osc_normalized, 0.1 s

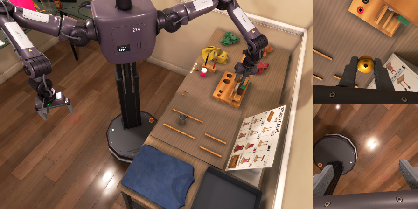R 321 -400 1159, 0 0 -100, 0 -100 0, 110. L 297 618 1080, -4 -4 -100, 36 93 -6, 27. Base. Camera 999 -154 2000, -57 21 -80, 30 95 3

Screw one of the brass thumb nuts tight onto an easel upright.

[0.000, 0.000, 0.000, 0.000, 0.000, 0.000, -1.00, -0.057, 0.119, 0.094, 0.019, -0.021, 0.032, 1.00, 0.000, 0.000, 0.000]
